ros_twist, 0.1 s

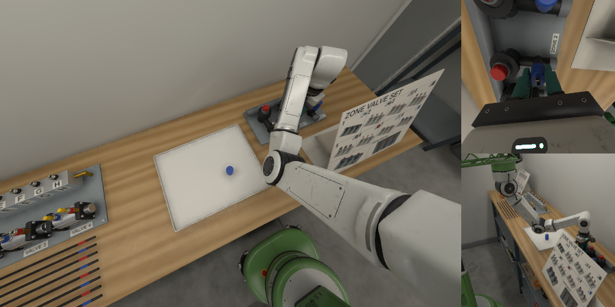R 721 -272 90, 0 0 -100, -98 -21 0, 29. Base. Head -28 68. Camera 493 168 629, 33 -18 -93, -47 -88 0

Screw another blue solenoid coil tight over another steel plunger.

twist: {linear: {x: 0.000, y: 0.000, z: 0.000}, angular: {x: 0.00, y: 0.00, z: -2.01}}
gripper: {position: 0.000}
cmd_vel: {linear: {x: 0.000, y: 0.000}, angular: {z: 0.00}}
head: {pan: 0.00, tilt: 0.00}
